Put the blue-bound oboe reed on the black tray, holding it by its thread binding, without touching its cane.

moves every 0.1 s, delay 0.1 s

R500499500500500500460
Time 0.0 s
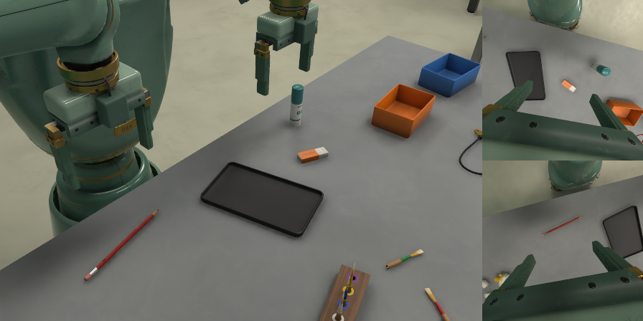C539 R455602373500600500568500573110e387555347 L520606435501600501568499573110e544559503

R508502498499499498460
R521506493497498496460
R535510489495498493460 L499499501
R544513485493497491460
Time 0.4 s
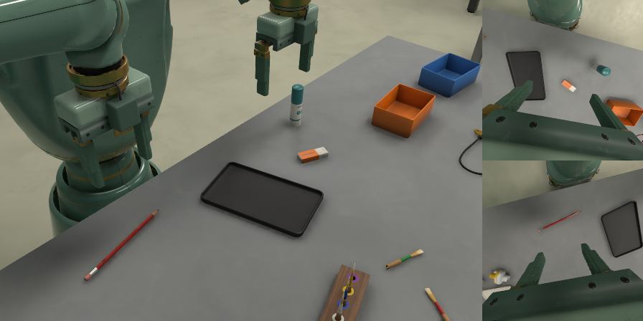C539 R463605370506600497566499575041e392555347 L520606435501600501568499573110e544559503

R549515484493496490473
R551515483492496489500
R551516483491496487500 L500500500
R551516483491496486500
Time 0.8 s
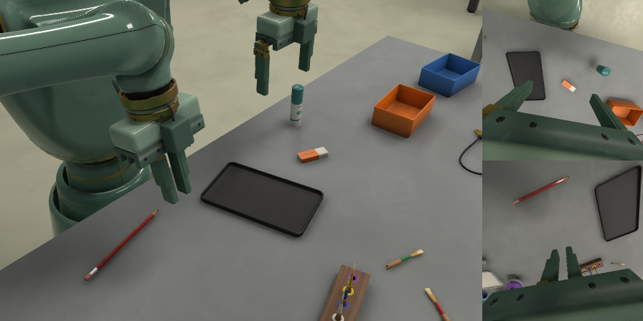C539 R484611363520597487562498579014e403560348 L520606435501600501568499573110e544559503

R551516482490495486500
R550517482489494485500
R547517484489494484500
R544516485489495484500
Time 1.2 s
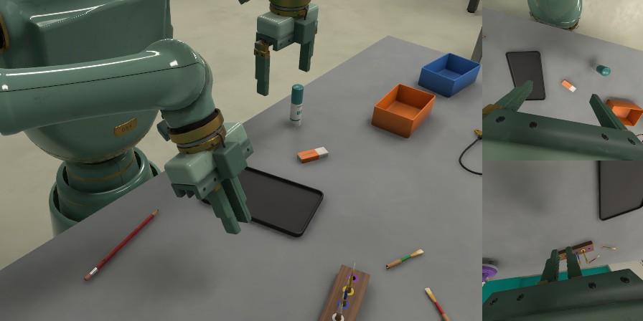C539 R505619356540588476555497583014e412567350 L520606435501600501568499573110e544559503

R539514486489495484500
R535514487489494484500
R528512489490494484500
R522511492491495486500
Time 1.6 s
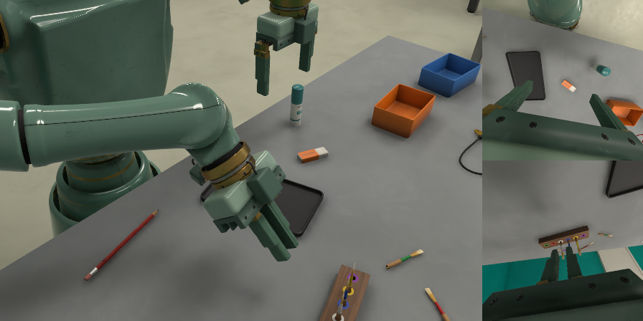C539 R520625351560574468548498587014e416576351 L520606435501600501568499573110e544559503

R516509494493496489500
R513508495495498493500
R509505496497499496500
R504502498
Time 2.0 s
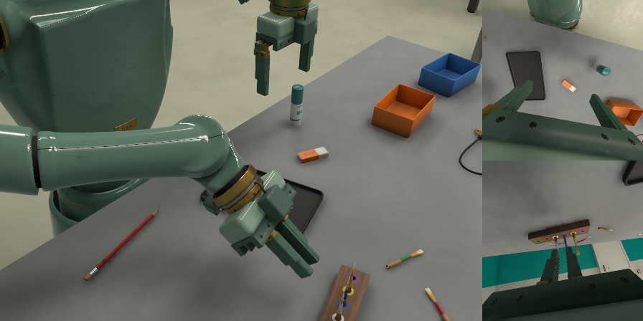C539 R525628348568565465545500589014e417582352 L520606435501600501568499573110e544559503

hold
hold
R499500501
hold
R501501500
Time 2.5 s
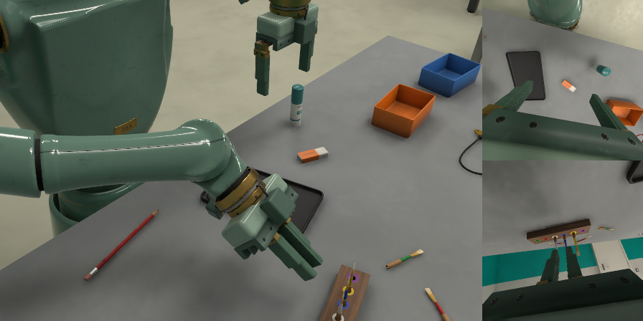C539 R526628348569564465545500589014e417582352 L520606435501600501568499573110e544559503

R508506499
R515511498
R517514496
R516514494
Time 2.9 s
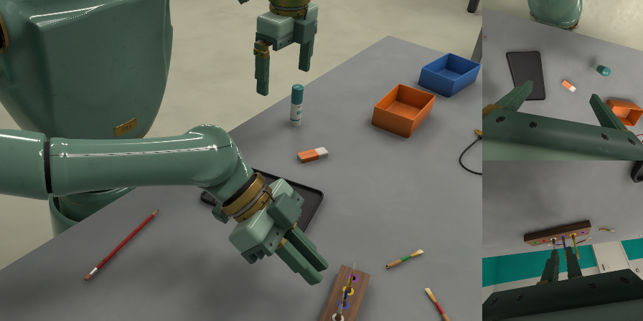C539 R530632347568564465545500589014e422585355 L520606435501600501568499573110e544559503

R514512494
R511510495500500500500
R508507496
R505505497
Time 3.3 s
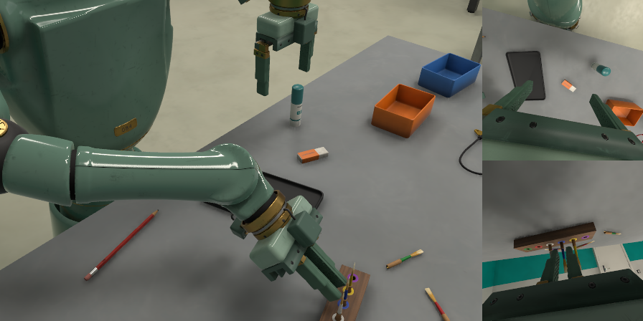C539 R535637345568564466545500589014e427588358 L520606435501600501568499573110e544559503

hold
hold
hold
hold
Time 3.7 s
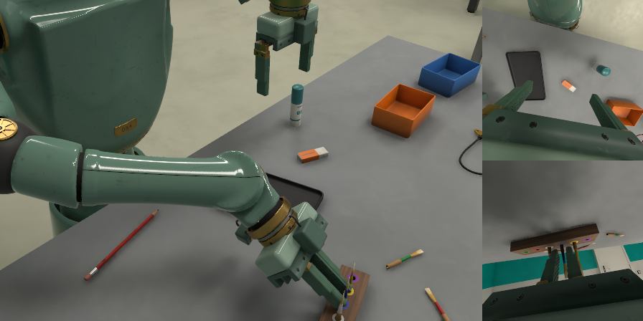C539 R536638344568564466545500589014e427588359 L520606435501600501568499573110e544559503

hold
R500498500
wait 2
R499499501
hold
R499499500500500500485
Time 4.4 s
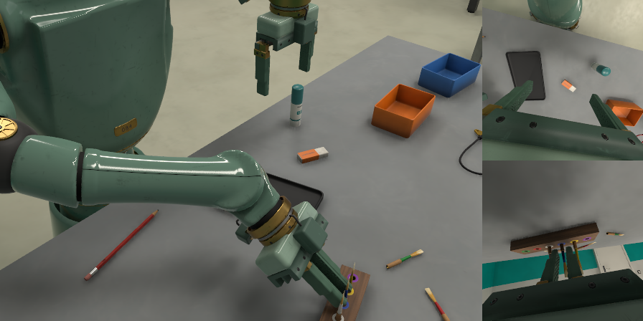C539 R536637344568564466545500589014e427588359 L520606435501600501568499573110e544559503

hold
hold
hold
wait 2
R500493500
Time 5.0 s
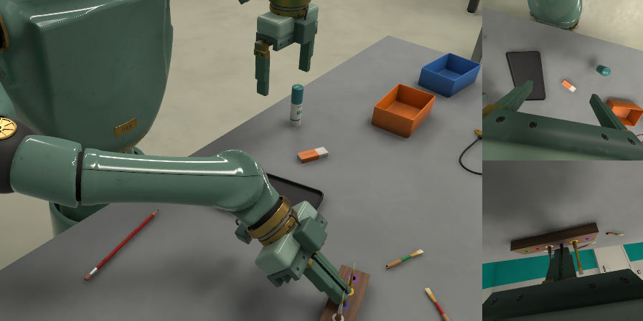C539 R536637344568564466545500589003e427588359 L520606435501600501568499573110e544559503

R500485500
R500479501
R499478501501500501500e499490497
R496483503505503503500
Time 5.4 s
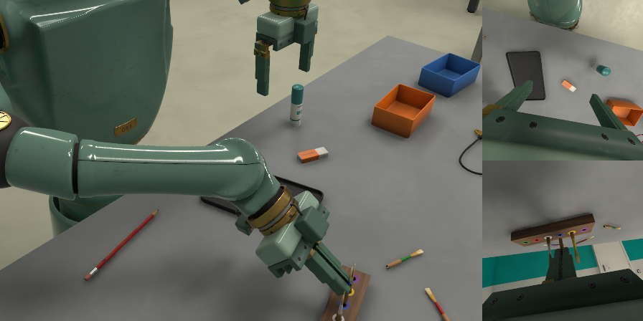C539 R536630344568565466545499589003e427584358 L520606435501600501568499573110e544559503

R493489506509506506500
R491492511512509508500
R490494515514510509500
R489496519515510509500
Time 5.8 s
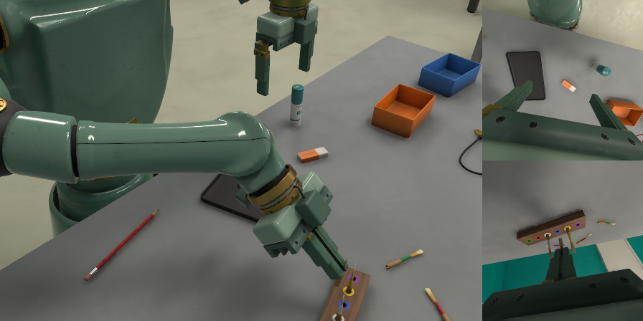C539 R533627348557576470555491583003e429579358 L520606435501600501568499573110e544559503

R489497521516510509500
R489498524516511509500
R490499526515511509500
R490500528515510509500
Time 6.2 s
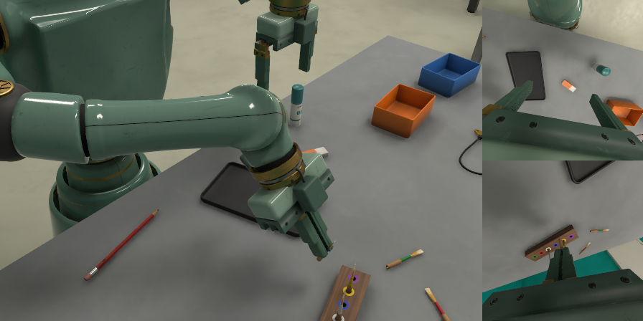C539 R529626358543588481569481570003e432576360 L520606435501600501568499573110e544559503

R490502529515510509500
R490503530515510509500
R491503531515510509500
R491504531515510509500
